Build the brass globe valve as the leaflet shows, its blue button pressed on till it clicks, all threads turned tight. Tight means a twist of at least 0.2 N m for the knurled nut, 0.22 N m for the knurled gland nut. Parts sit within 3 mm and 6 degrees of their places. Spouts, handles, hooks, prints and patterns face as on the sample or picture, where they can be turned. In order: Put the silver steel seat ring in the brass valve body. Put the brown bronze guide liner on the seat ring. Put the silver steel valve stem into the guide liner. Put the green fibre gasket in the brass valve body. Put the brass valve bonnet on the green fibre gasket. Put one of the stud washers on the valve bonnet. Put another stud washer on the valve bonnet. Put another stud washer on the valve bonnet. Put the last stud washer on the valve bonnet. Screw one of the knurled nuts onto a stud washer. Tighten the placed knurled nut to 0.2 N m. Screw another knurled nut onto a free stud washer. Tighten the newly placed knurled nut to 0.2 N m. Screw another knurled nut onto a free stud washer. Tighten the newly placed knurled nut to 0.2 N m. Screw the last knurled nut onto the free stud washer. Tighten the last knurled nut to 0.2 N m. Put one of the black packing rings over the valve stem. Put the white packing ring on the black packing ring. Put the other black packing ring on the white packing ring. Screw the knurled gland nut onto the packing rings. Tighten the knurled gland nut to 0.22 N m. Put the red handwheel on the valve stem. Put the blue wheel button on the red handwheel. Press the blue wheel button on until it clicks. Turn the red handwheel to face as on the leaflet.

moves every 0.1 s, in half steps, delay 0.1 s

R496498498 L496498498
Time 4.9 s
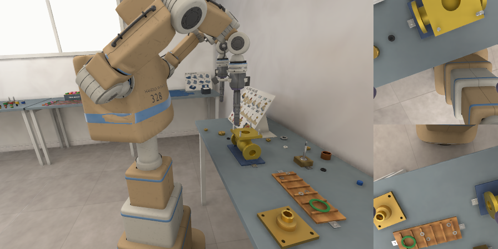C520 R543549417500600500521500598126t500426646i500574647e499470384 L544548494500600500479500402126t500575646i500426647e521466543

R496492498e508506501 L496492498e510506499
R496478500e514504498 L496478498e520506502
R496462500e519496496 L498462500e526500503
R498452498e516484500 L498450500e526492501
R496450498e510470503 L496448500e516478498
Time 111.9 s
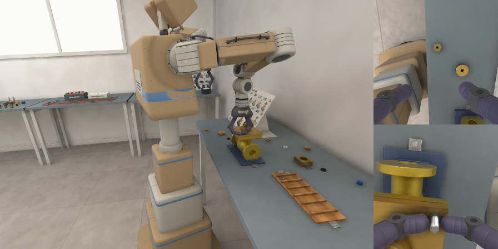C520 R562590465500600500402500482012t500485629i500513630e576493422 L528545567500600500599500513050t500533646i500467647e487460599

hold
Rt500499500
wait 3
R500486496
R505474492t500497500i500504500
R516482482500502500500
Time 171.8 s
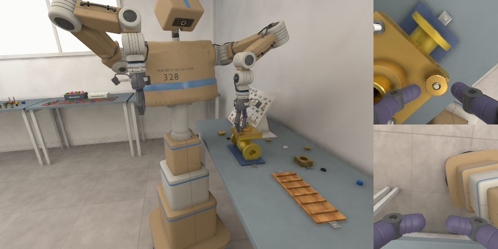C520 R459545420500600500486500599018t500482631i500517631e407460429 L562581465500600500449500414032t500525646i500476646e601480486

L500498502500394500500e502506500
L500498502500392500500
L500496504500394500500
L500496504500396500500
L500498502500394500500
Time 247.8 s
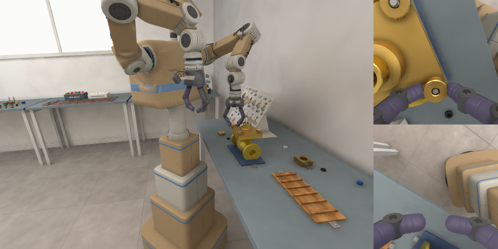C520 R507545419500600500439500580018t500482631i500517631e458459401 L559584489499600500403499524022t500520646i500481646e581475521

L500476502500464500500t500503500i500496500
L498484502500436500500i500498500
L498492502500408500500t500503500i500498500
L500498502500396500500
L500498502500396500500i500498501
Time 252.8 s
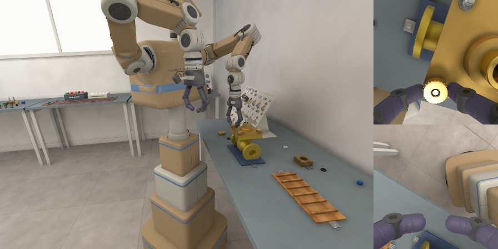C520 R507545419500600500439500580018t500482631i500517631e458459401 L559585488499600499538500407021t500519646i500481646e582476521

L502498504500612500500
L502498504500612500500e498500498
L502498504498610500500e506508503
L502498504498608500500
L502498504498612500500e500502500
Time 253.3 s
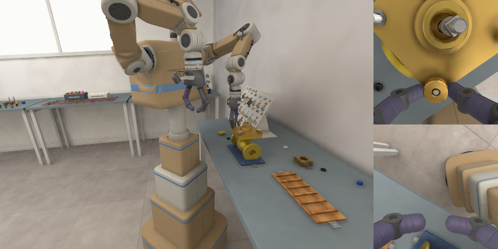C520 R507545419500600500439500579018t500482631i500517631e458459401 L559585489499600500442499418021t500519646i500482646e581475521

L502498504500610498500e500502498
L502498502500610498500
L500498502498608500500e502504500
L500498502498602500500
L500498504500566500500
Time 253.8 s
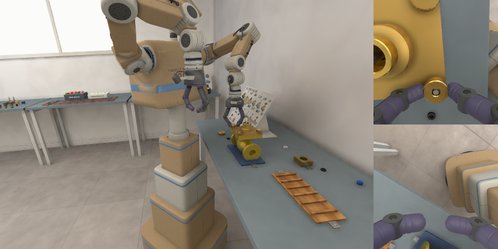C520 R507545419500600500439500580018t500482631i500517631e458459401 L559585489500600500400500505021t500519646i500482646e581475521

L500498504500524500500
L500498502
hold
Lt500491497i500511496
L500492504t500497499i500504499
L500488504500498500500t500501500i500499500
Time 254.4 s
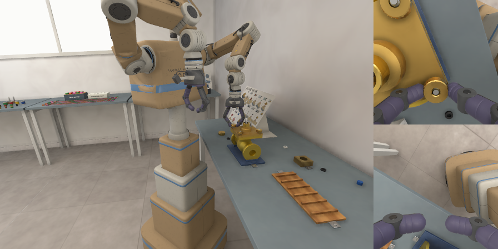C520 R507545419500600500439500580018t500482631i500517631e458459401 L559585489500600500403500524021t500519646i500482646e581474521

L500482502500484500500t500503500i500497500
L500476502500464500500t500504500i500496500
L500482504500434500500i500497500
L500492504500408500500
L500498504500398500500t500501500i500498500
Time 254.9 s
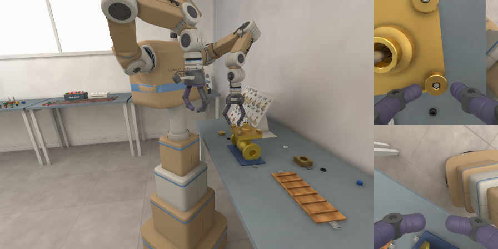C520 R507545419500600500439500579018t500482631i500517631e458459401 L559581489500600500401500488030t500524646i500477646e582473522

L500498504500394500500
L500498502500396500500
L498498502500394500500
L498498502500394500500e506514501
L498498504502394500500
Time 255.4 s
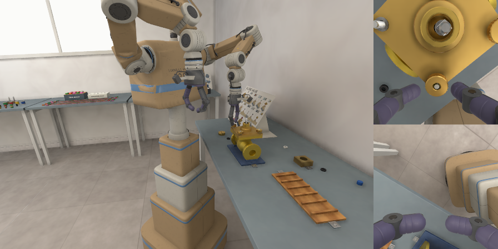C520 R507545419500600500439500580018t500482631i500517631e458459401 L559581489499600500453499412032t500525646i500476646e585478524

L500498504502394500500
L500498504500394500500
L500498502500392500500
L500498504500392500500e506514503
L500498504500394500500
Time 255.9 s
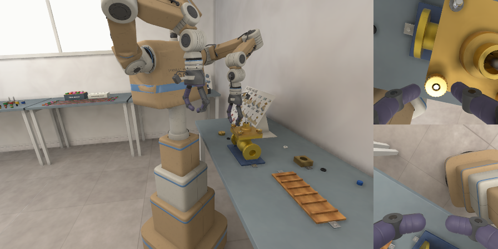C520 R507545419500600500439500580018t500482631i500517631e458459401 L559581489499600500538500407032t500525646i500476646e588482525

L498498502500394500500
L498498502502396500500
L500498502502394500500
L500498504500394500500e502514500
L500498504500392500500
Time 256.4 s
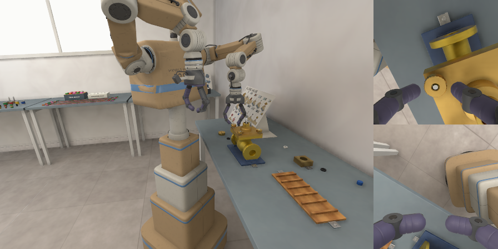C520 R507545419500600500439500580018t500482631i500517631e458459401 L559581489499600500599501489032t500525646i500476646e589487526

L500498504500394500500e500502500
L500498502500396500500e496494498
L498496502500394500500
L498498504500394500500e502510500
L500498504502392500500e498498498
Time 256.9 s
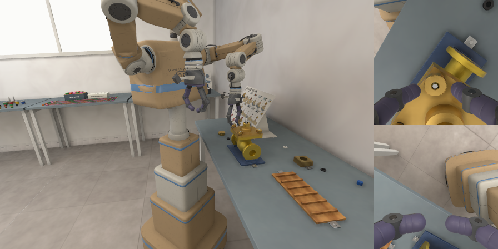C520 R507545419500600500439500580018t500482631i500517631e458459401 L559581489499600500565501576032t500525646i500476646e590487526

L500498502500394500500
L500496502500394500500e500508500
L500500504500398500500
L500510504500420500500
L500520504500446500500t500495500i500505500
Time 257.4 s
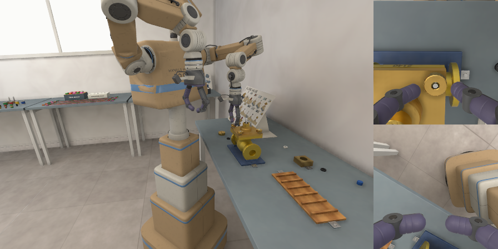C520 R507545419500600500439500579018t500482631i500517631e458459401 L559582489500600500477500597032t500525646i500476646e590489526

L498516502500474500500
L498508504500494500500t500495500
L500502504498516500500t500497499i500504499
L500498504498538500500t500492497i500513496
L500498502500568500500t500486494i500522491e498486498
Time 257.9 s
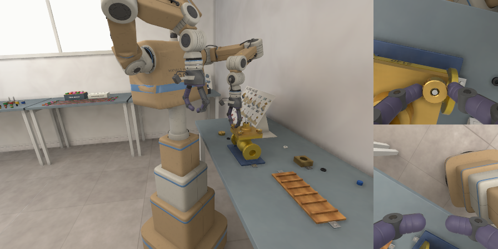C520 R507545419500600500439500580018t500482631i500517631e458459401 L559585489499600500468500595023t500519646i500480646e590493526

L500498502500594500500t500486494i500523490
L498498504500606500500t500486495i500522491
L498496504500608500500i500521492e496480498
L500496504500608500500t500487495
L500498504498608500500i500520492
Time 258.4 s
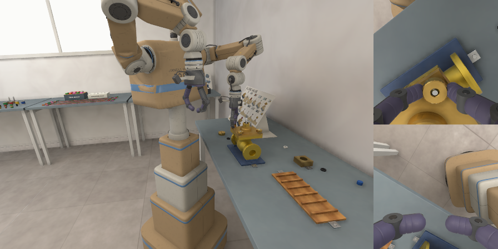C520 R507545418500600500439500580018t500482631i500517631e458459401 L559585489499600500553500585020t500518645i500481646e589489525

L498498504498608500500t500488496i500519493e494482497
L498496504500612500500t500489496
L500498504500610500500i500518493
L500498504500610500500t500489496i500517494
L499498506500610500500i500516494e491480495
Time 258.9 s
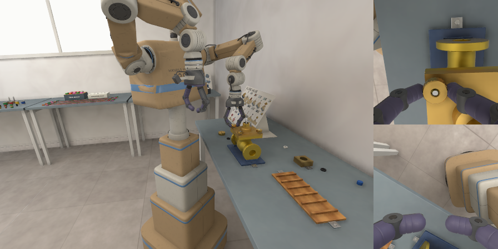C520 R507545418500600500439500580018t500482631i500517631e458459401 L559585488499600500599501511020t500518645i500481646e587484524

L499498506500610500500t500490496
L499498506498610500500
L499498506498608500500i500515495
L501498506500610500500e489480495
L502498504500610500500
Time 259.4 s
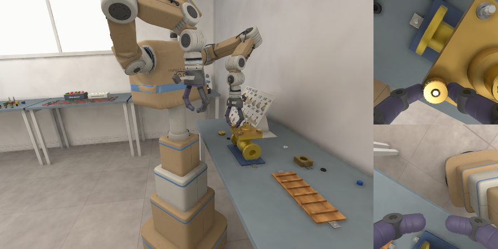C520 R507545419500600500439500580018t500482631i500517631e458459401 L559585489499600500555500417021t500519646i500482646e585480523

L502498504500610500500
L502498504498608500500
L502498504498608500500
L502498504498608500500e494496497
L502498504500612498500
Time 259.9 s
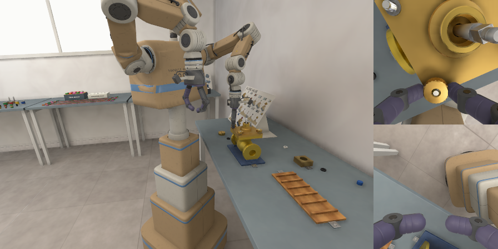C520 R507545419500600500439500580018t500482631i500517631e458459401 L559585489499600500459499409021t500519646i500482646e582476521

L502498504500610498500e500504498
L502498504498610500500
L502498502498608502500e508504505
L502498502500608500500e502504500
L500498502500602500500i500514495
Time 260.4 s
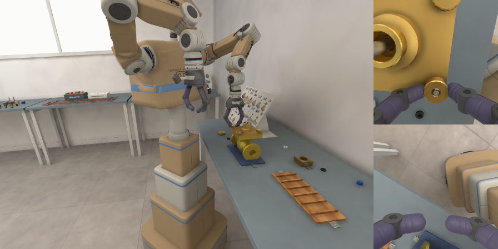C520 R507545419500600500439500580018t500482631i500517631e458459401 L559585489499600500401499485021t500519646i500482646e582475521

L500496502498566500500i500513495
L500496504498526500500
L500498504
hold
Lt500492497i500511496
L500492502t500497499i500504499
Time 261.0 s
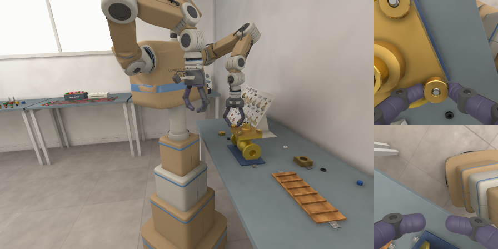C520 R507545419500600500439500580018t500482631i500517631e458460401 L559585489499600500403499524021t500519646i500482646e581475521

L500488502500496500500t500501500i500499500
L500480504500484500500t500503500i500497500
L500476504500464500500t500503500i500496500
L500482504500434500500
L500492502500410500500t500502500i500497500
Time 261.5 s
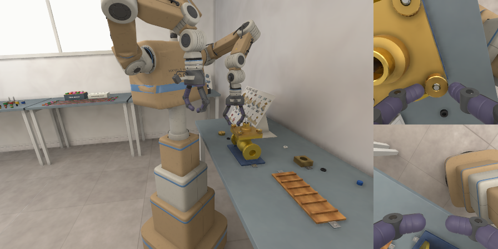C520 R507545419500600500439500580018t500482631i500517631e458459401 L559582489499600500401499511027t500522646i500479646e581473522

L500498502502398500500
L498500504502396500500t500501500
L498498504500394500500t500501500i500499500e510514503
L498498504500394500500
L500498502500392500500
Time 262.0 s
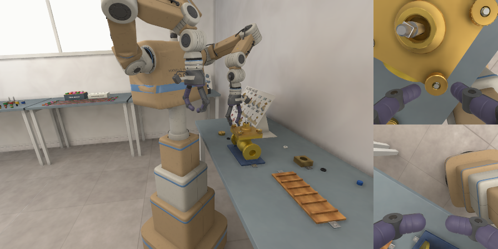C520 R507545419500600500439500580018t500482631i500517631e458459401 L559581489499600500429499429032t500525646i500476646e584477524

L500498502500392500500
L500498504500394500500
L500498504500394500500e504514500
L500498502502394500500
L498498502502394500500
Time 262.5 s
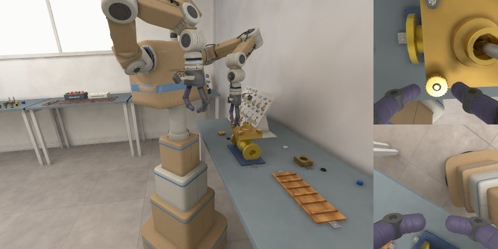C520 R507545419500600500439500580018t500482631i500517631e458459401 L559581489499600499520500402032t500525646i500476646e587481525

L498498504500394500500
L500498504500394498500
L500498504502396500500
L500498502500392500500e506514503
L500498502500394500500
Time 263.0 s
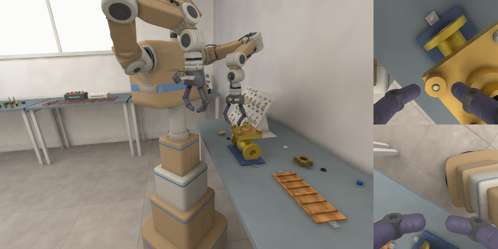C520 R507545419500600500439500580018t500482631i500517631e458459401 L559581489499600500592501461033t500525646i500476646e589486526

L500498502500392500500
L498498504500394500500e504508502
L498498504500392500500e496494498
L498496502500394500500
L500496502502394500500
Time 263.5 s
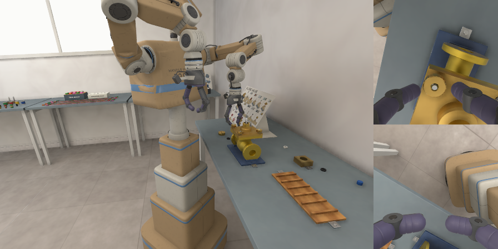C520 R507545419500600500439500580018t500482631i500517631e458460401 L559581489500600500584501554033t500525646i500476646e590488526

L500498504502394500500e500494500
L500498504500392500500
L500498504500394500500e500504500
L500500504500396500500
L500510502500422500500
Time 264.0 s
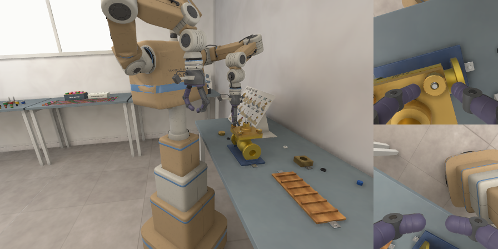C520 R507545419500600500439500580018t500482631i500517631e458459401 L559581489500600500502500600033t500525646i500476646e590488526

L500522502500448500500t500495500i500505500
L500518504500474500500
L498508504498494500500
L498500502498516500500t500498499i500504499
L500498504500536500500t500491497i500515495
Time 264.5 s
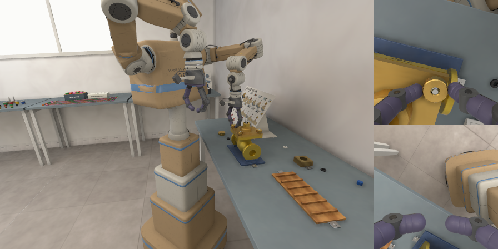C520 R507545419500600500439500580018t500482631i500517631e458459401 L560585489499600500461499592025t500521646i500479647e590493526

L500498504500568500500t500484493i500525489
L500498504500594500500t500483493i500526488e494482495
L500496504498606500500i500526489
L500496504498608500500t500485494i500525489
L500496504500610500500i500524490e492482495
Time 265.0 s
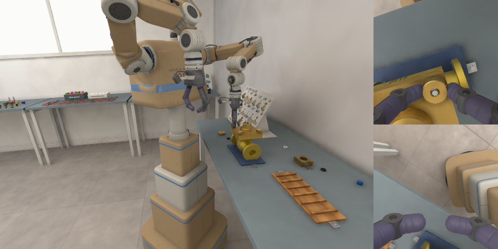C520 R507545418500600500439500580018t500482631i500517631e458459401 L560585489499600500515500599020t500518645i500481646e590490525

L498496504500608500500t500486495i500523491
L500496504500612500500
L500496504500612500500t500487495i500522491e489480493
L500498504498612500500i500521491
L499498506498610500500t500489496i500520492
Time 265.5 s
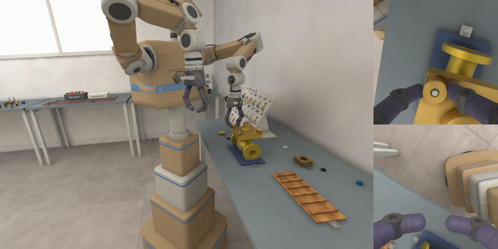C520 R507545419500600500439500580018t500482631i500517631e458459401 L559585488499600500595500531020t500518645i500481646e587485524

L499498506500608500500i500519492
L499498506500610500500i500518493e487480492
L499498506500610500500t500489496
L499496506500608500500t500490496
L499498506498612500500i500517493
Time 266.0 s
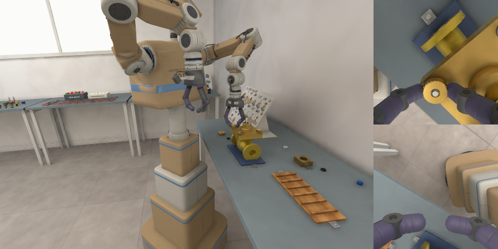C520 R507545418500600500439500580018t500482631i500517631e458459401 L559585488499600500584501445020t500518645i500481646e585480522

L502498504498608500500i500516494
L502496504500612500500e485480492
L502498504500608500500
L502498504498608500500e498494500
L502498504498610500500
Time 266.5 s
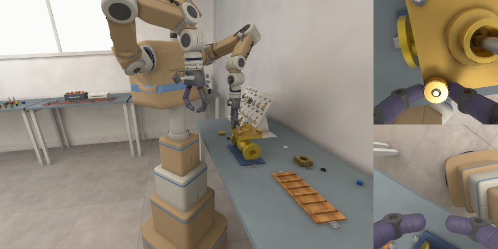C520 R507545419500600500439500579018t500482631i500517631e458459401 L559585489499600500498500400021t500519645i500482646e582476521

L502498504498610500500e500502500
L502498504500610498500e502504500
L502498502500610500500
L500498502500610500500e502502500
L500496502498608500500
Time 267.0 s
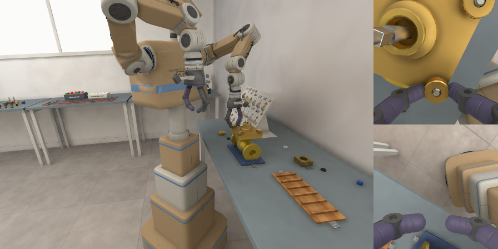C520 R507545419500600500439500580018t500482631i500517631e458460401 L559585489499600500410500457021t500520645i500482646e581476521

L500496504498604500500
L500498504498566500500
L500498502500524500500
hold
hold
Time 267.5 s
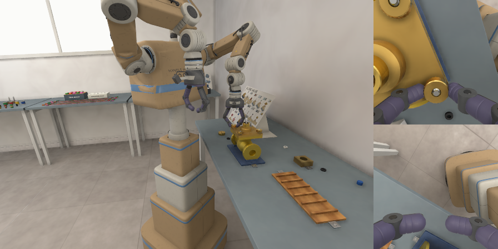C520 R507545419500600500439500580018t500482631i500517631e458460401 L559585489499600500403499524021t500519645i500482646e580474520

L500492504t500491497i500512496
L500488504500496500500t500497499i500504499
L500480504500484500500t500501500i500499500
L500474504500464500500t500503500i500497500
L500480502500432500500t500503500i500497500
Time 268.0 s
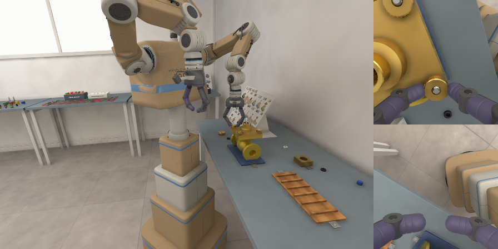C520 R507545418500600500439500580018t500482631i500517631e458460401 L559584489499600500402499520023t500521646i500481647e580473521

L500492502500404500500t500503500i500496500
L500498502500390500500t500502500i500497500
L498498504500390500500i500497500
L498498504500388500500t500501500
L500498504500388500500e508516501
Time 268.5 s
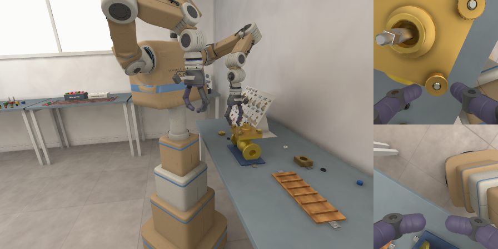C520 R507545419500600500439500580018t500482631i500517631e458460401 L559581489499600500419499442031t500524646i500477646e584476523

L500498502500390500500
L498498502500388500500
L500498504502388500500
L500498504502388500500
L500498502500388500500e506516503
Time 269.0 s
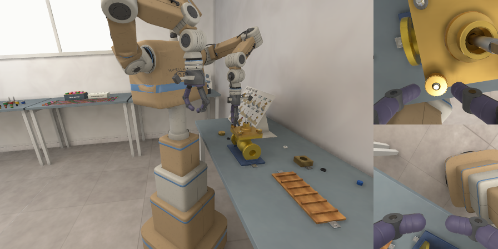C520 R507545419500600500439500580018t500482631i500517631e458459401 L559582489499600500508500400032t500525646i500476647e587480524

L498498502500390500500
L498498504500388500500
L500498504502390500500
L500498504502390500500
L500498502500388500500e506512503
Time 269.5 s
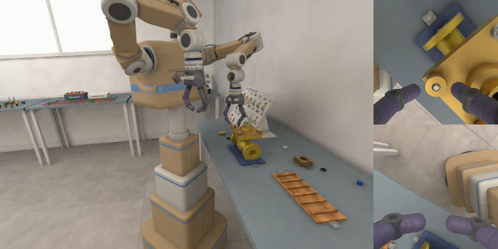C520 R507545419500600500439500580018t500482631i500517631e458460401 L559582489499600500589501454032t500525646i500476647e589485526

L500498502500386500500
L500498504500388500500
L498498504502390500500e498500498
L500500502502392500500
L500510502500418500500e500512498
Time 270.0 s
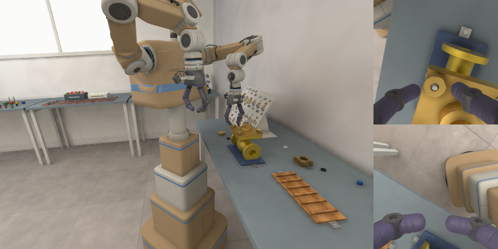C520 R507545419500600500439500580018t500482631i500517631e458459401 L559582489499600500585501552032t500525646i500476647e590488526

L498522504500446500500t500496500i500505500e500520496
L498516504500474500500
L500506504500494500500t500496500i500505500
L500500502498516500500i500504499
L500500504498536500500t500492497i500513495
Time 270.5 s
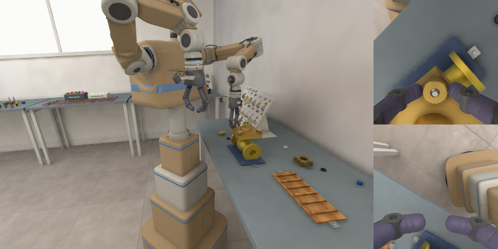C520 R507545419500600500439500580018t500482631i500517631e458459401 L559585489499600500555500584026t500521646i500479647e590491525

L500498504500566500500t500491496i500516494
L500498504500592500500t500492497
L500498504500606500500t500491497i500516494
L500496504498608500500t500489496i500519493e494478497
L500496504498608500500t500487495i500521491
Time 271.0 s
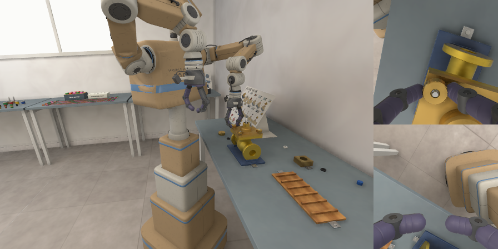C520 R507545418500600500439500580018t500482631i500517631e458459401 L559586489499600500594501534021t500519645i500481646e589489525

L500498504500606500500t500485494i500524490
L500496504500608500500t500483493i500525489
L500496504498606500500t500480492i500530486e492480497
L500498504498606500500t500476489i500534482
L500498504498606500500
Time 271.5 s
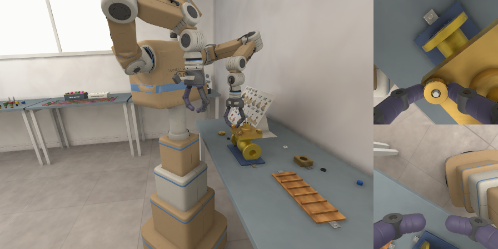C520 R507545418500600500439500580018t500482631i500517631e458459401 L559586489499600500580501440020t500519645i500482645e587484523

L500496504498608500500t500475488i500535481
L500496504500608500500e487480492
L500498504500608500500
L500496504498604500500
L500496504498586500500
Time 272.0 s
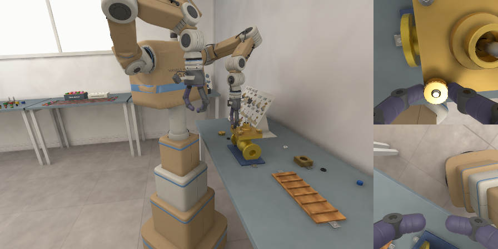C520 R507545418500600500439500580018t500482631i500517631e458459401 L559586489499600500495500400019t500519645i500483645e584479522

L500498504498568500500
L500496504500560500500e491488495
L500496504500558500500
L500496504500558500500
L500496504498552500500
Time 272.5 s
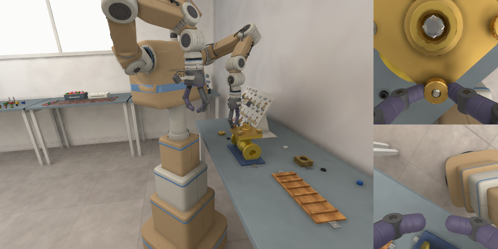C520 R507545419500600500439500580018t500482631i500517631e458459401 L559586489499600500435500424019t500519645i500483645e582476521

L500498504498534500500
L500496504500514500500
hold
hold
Lt500481492i500527488
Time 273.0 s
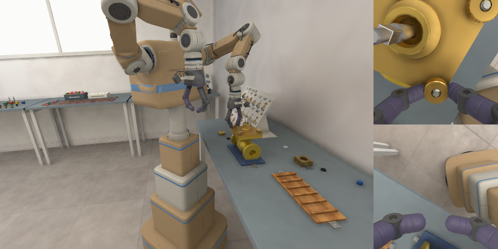C520 R507545419500600500439500580018t500482631i500517631e458459401 L559586489499600500418499442019t500519645i500483645e581475520

Lt500493498i500510497
Lt500501500i500499500
Lt500503500i500497500
Lt500503500i500497500
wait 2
Li500498500
Lt500501500i500498500
Lt500502500i500497500
hold
